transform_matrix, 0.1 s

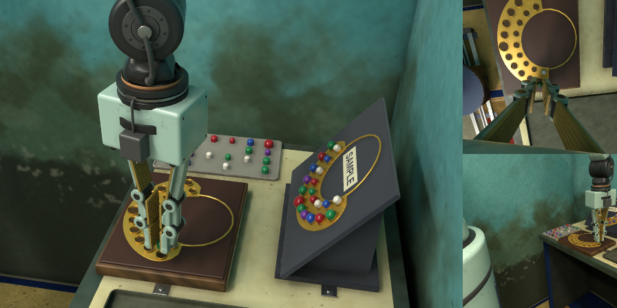R 750 140 74, 0 0 -100, 97 -26 0, 13. Camera 933 -467 639, -11 83 -55, 99 15 3
matrix: 0.258 0.966 -0.001 0.750 0.966 -0.258 0.002 0.140 0.001 -0.001 -1.000 0.074; gripper: 0.013

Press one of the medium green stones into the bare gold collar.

matrix: 0.257 0.966 0.001 0.750 0.966 -0.257 -0.002 0.140 -0.002 0.001 -1.000 0.072; gripper: 0.001
